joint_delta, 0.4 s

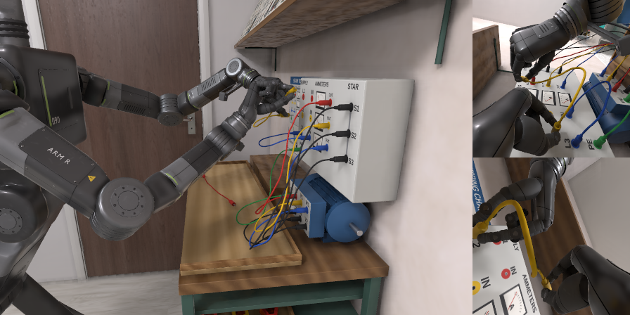R joints 47 8 -52 81 -97 -44 73, 637 -4 372, 94 -24 23, -6 55 83, 1, tips 15 35 124, 16 57 126, 7 45 63, -10 42 56, -22 42 51. L joints 66 27 -38 74 83 -60 -73, 655 108 303, 66 -20 -72, 2 97 -26, 1, tips 13 -34 125, 16 -57 126, 7 -44 66, -10 -42 59, -21 -40 54. Torso joints 368. Base. Camera 415 -754 418, 11 96 -28, 99 -11 -1

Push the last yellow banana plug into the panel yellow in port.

R539486476413442464552499t502511497i502489496m500500500r500500500l501499501 L520475501438508498461499t502491498i501507498m500500500r500500499l500500500 B500500500
